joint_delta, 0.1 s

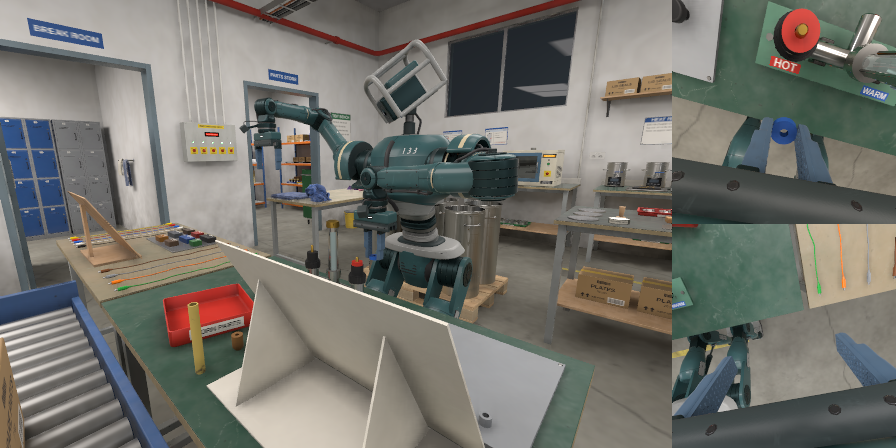R joints 24 130 -11 111 130 -92 9, 285 -437 363, 0 0 -100, 0 -100 0, 110. L joints 89 31 -93 129 -93 88 -78, 303 71 130, 0 0 -100, 6 -100 0, 26. Torso joints 373. Base. Camera 984 591 395, -70 -68 -20, -70 72 -2

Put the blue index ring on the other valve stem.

R501499498502499502501500 L516391515449529505553495 T502 B500500500
